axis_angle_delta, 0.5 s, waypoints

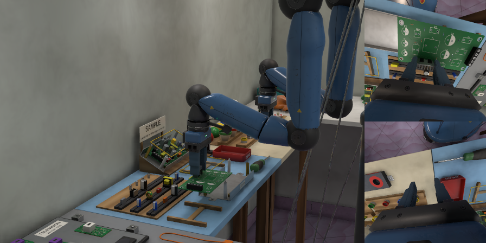R 366 -304 117, 0 0 -100, -9 100 0, 46. L 366 252 106, 0 1 -100, -10 99 1, 41. Base. Camera -392 1637 650, 49 -84 -24, -86 -50 -1

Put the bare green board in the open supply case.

right position: 0.0 0.0 0.0
left position: 1.4 -17.7 -1.0; rotation: -0.18 -0.24 -0.95 1.4; gripper: 3.1
base: 0.0 0.0 0.0
